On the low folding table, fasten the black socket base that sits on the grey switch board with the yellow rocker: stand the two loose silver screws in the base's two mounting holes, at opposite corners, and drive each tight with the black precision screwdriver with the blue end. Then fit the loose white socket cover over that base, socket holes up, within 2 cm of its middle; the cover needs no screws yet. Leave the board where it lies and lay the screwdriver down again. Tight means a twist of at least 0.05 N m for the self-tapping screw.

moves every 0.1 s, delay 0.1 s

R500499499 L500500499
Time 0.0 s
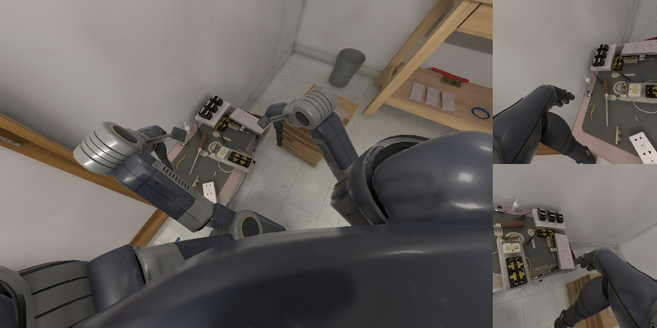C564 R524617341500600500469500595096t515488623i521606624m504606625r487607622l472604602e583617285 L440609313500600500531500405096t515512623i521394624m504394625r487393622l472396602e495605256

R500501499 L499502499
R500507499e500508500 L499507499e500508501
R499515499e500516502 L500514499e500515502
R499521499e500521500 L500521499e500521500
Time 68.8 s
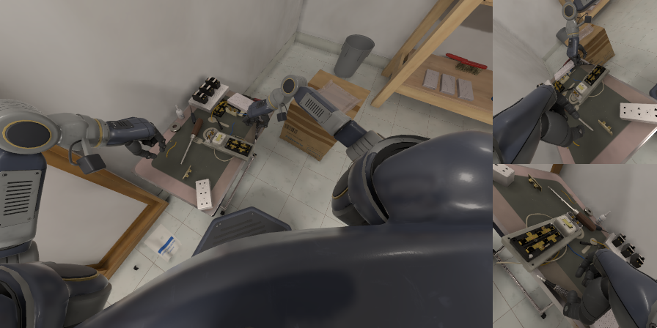C564 R511644366500600500401500514014t517526606i517567608m506543574r490541566l478539559e587599308 L437600309500600500433500426004t515467625i516440625m506456574r490460566l478461559e382592238

hold
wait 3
L500501499
hold
hold
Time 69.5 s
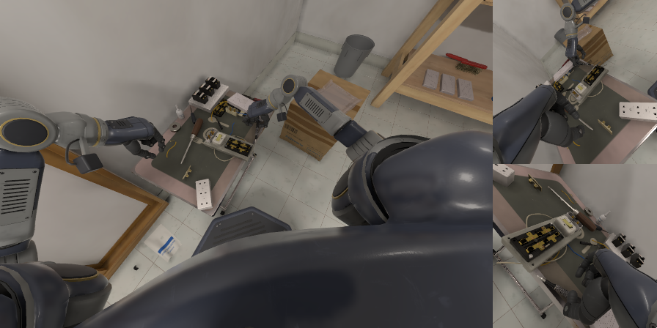C564 R511644366500600500401500514014t517526606i517567608m506543574r490541566l478539559e587599308 L437601309500600500433500426004t515467625i516440625m506456574r490460566l478461559e383592238

hold
Lt500503500i499495501m500500502
Lt499515502i500484503m499499516
Lt499531501i502472502m498480539
Lt500537499i504468499m497451545
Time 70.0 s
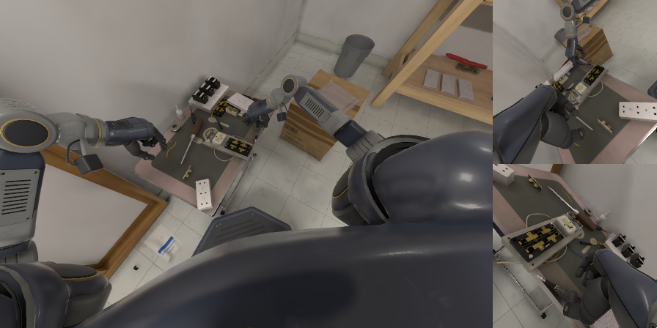C564 R511644366500600500401500514014t517526606i517567608m506543574r490541566l478539559e587599308 L437601309500600500433500426029t514482627i516423628m505454595r490460566l478461559e383592238

Lt501530496i507471496m501442530
Li506483497m502466510
Li504492498m502481500
Lm501492500
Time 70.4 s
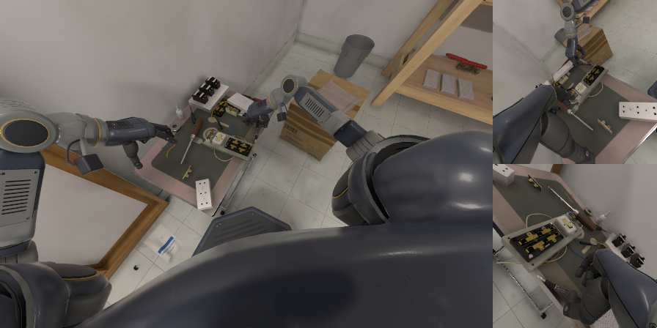C564 R511644366500600500401500514014t517526606i517567608m506543574r490541566l478539559e587599308 L437601309500600500433500426096t515511623i523394624m506399625r490460566l478461559e383592238

Lt500501500
hold
hold
hold
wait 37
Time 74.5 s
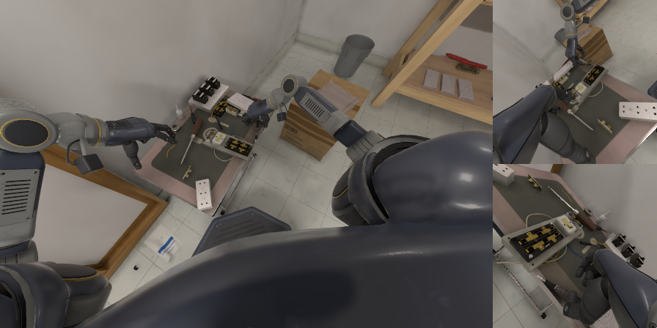C564 R511644366500600500401500514014t517526606i517567608m506543574r490541566l478539559e587599308 L437601309500600500433500426096t515512623i523396625m506394626r490460566l478461559e383592238

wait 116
R501505499 Lt500491502i500504501m500504500
R502511499 Lt500483502i500512501m500512500
R503516499500501500500 Lt500484501
R503518499 Lt500489500i500507499m500511500
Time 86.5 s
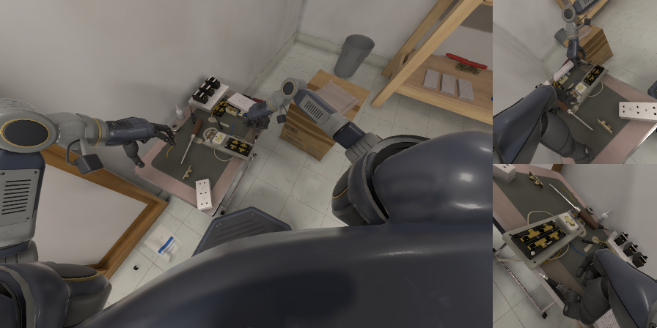C564 R512649366500600500401500514014t517526606i517567608m506543574r490541566l478539559e587601306 L437601309500600500433500426077t515497625i523407626m506404626r490460566l478461559e382592238

R502515500 Lt500490500i500507499m500512500
R501511499 Lt500487500i500509500m500512500
R500507499 Lt500488500i500510500m500512500
R500504500 Lt500490500i500511500m500512500
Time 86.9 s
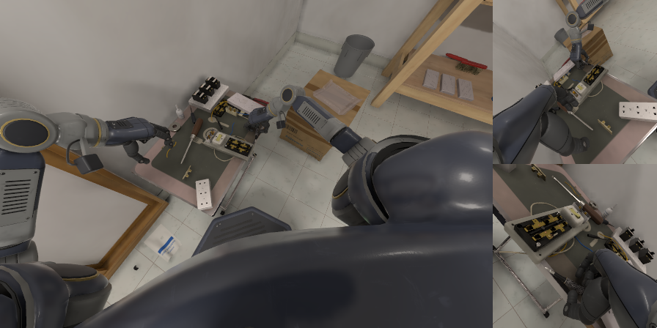C564 R512654366500600500401500515014t517526606i517567608m506543574r490541566l478539559e586603305 L437601309500600500433500426051t515484625i523417626m506418626r490460566l478461559e382592238

Lt500491500i500511500m500512500
R500500499 Lt500493500i500512500
Lt500497500i500506500m500506500
Lt500499499i500502499m500502499
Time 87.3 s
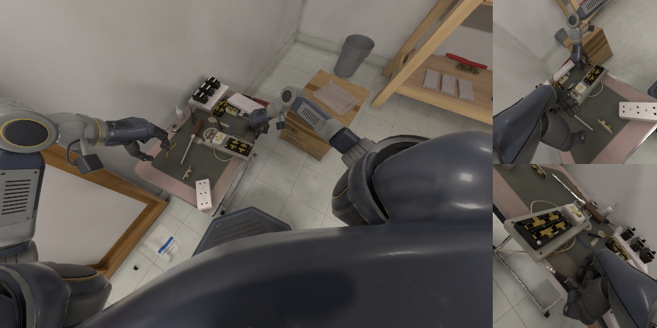C564 R512655366500600500401500515014t517526606i517567608m506543574r490541566l478539559e586603305 L437601309500600500433500426030t515475625i523431626m506430626r490460566l478461559e382592238

Rt500504500i500496500 Lt500499500i500502500m500502500
Ri501495500 Lt500495499i500504499m500502499
Rt501504500i501495500 Lt500490498i500506499m500504499r500499498l501500498
Ri501495500 Lt500501500i501500500m500501500r500500501l501500500
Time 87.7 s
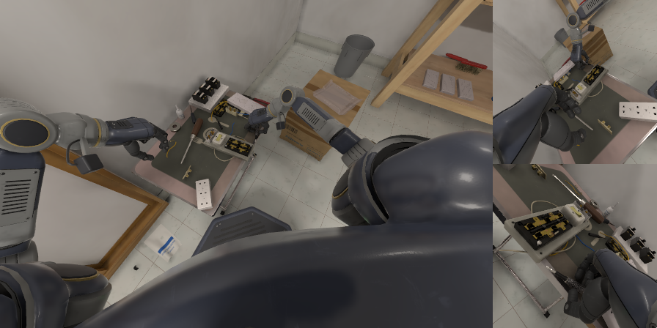C564 R512655366500600500401500515008t517530606i518563608m506543574r490541566l478539559e586603305 L437601309500600500433500426021t515470624i523435625m506433625r490460565l478461559e382592238

Rt500502500i500495500 Lt500504501i500498501m500499501r500500501
Rt499502500i500495500 Ll500500501
Rt500503500i501495500
Rt500503500i501495500
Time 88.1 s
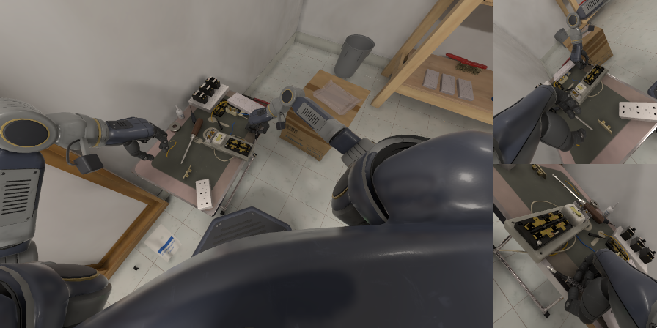C564 R512655366500600500401500515003t517533606i518557608m507543574r490541566l478539559e586603305 L437601309500600500433500426026t515474625i523433626m506433625r490460566l479461559e383592238

Rt500501499i500498498
Rt501504497i501495496m500500498r500500498l501500498
Rt501508495i501492494m500500497r500500497
Rt501508496m500500497r500500497l501500497
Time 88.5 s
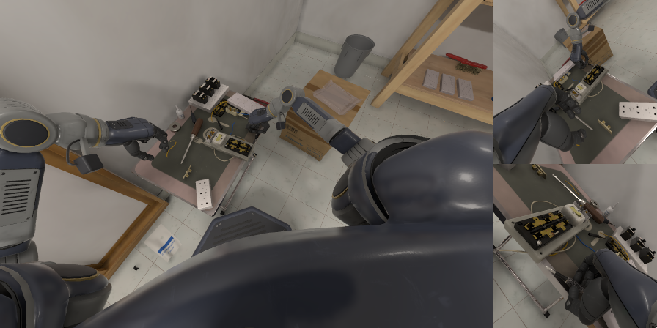C564 R512655366500600500401500515001t518534605i519556607m507543572r490541564l479539558e586603305 L437601309500600500433500426026t515474625i523433626m506433625r490460566l479461560e383592238

Rt501508497i502491496m500500497r500500497
Rm500500497r500500497l501500498
Rm500500497r500500497l500500498
Rt501508496m500500497r500500497l500500498
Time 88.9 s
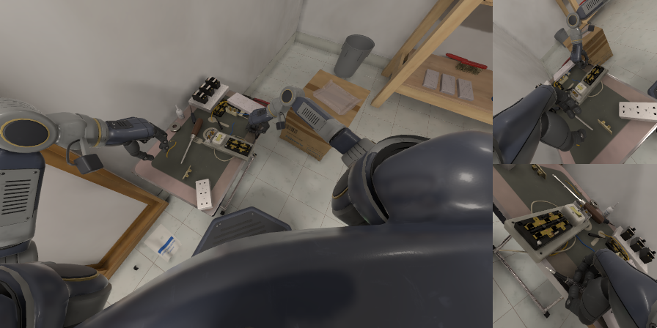C564 R512655366500600500401500515000t518534606i520556608m507543568r490540561l479540555e586603305 L437601309500600500433500426026t515474625i523433626m506433625r490460566l479461560e382592238

hold
Rm500500497r500501497l500501498
hold
hold
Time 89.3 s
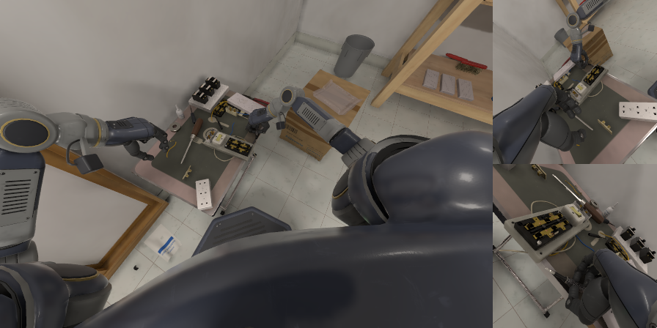C564 R512655366500600500401500515000t518534606i520556608m507543565r490541557l479540553e586603305 L437601309500600500433500426026t515474625i523433626m506433625r490460566l479461560e383592238

R501500500m500501498r500501499l500501499
hold
hold
R500499500498500500500m500501500r499501499l500501499 L507496507498500496500
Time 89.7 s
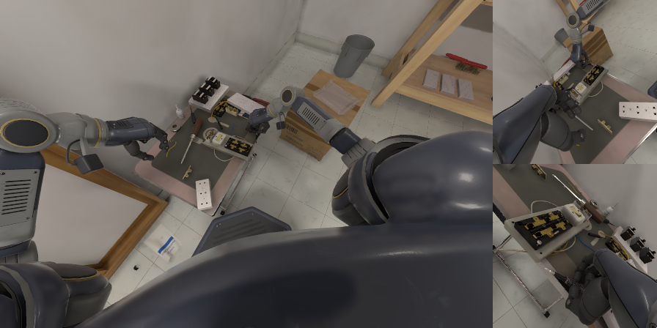C564 R512655366500600500401500515001t518535606i520556608m507544563r490542557l478541552e586603305 L437601309500600500433500426026t515474625i523433626m506433625r490460566l479461560e383592238

R500497500495500501500 L515491515495501490500
R500495501492500502500 L523487523492503484500
R500493501491500502500 L528484529491503479500
R500493498493500501500 L530482532490503477500
